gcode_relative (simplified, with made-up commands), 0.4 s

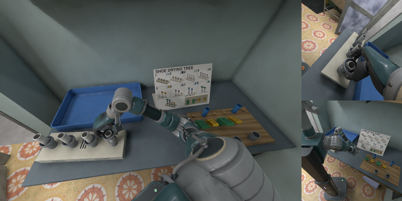R 418 -24 985, -6 3 -100, 48 88 0, 51, tips 15 13 124, 24 80 125, 5 80 125, -10 43 56, -22 42 51. Base. Head -37 48. Camera 116 -50 1476, 53 -40 -75, -60 -80 0

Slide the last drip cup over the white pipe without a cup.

G91 G1 X0.3 Y-0.8 Z-34.5 A0.0 B0.0 C0.0 S36.4
